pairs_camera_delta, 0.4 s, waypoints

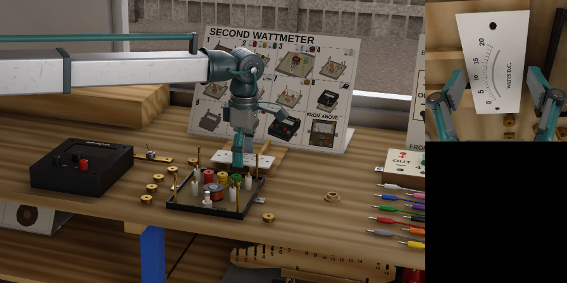R 72 38 1697, -1 93 37, -30 35 -88, 78. Base. Camera 702, 1 -93 -38

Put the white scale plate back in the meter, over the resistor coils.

position x=+0 y=+0 z=+0 grip=-25
